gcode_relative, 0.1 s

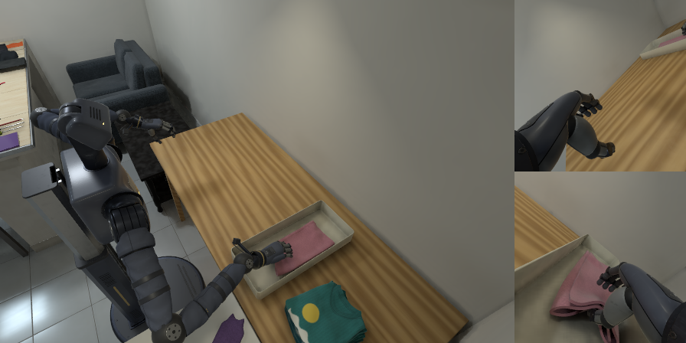R 525 -411 846, 42 0 -91, 91 0 42, 47, tips 15 16 124, 21 78 125, 4 78 125, -12 79 122, -28 81 109. L 357 364 1023, 38 -18 -91, -82 38 -42, 68, tips 15 -6 124, 21 -88 125, 4 -88 125, -12 -88 122, -27 -87 110. Base. Camera 127 -858 1896, 39 61 -69, 84 -54 0

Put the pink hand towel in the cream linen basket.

T1 G91 G1 X-1.7 Y0.3 Z0.9 A0.0 B0.0 C0.0 S46.5
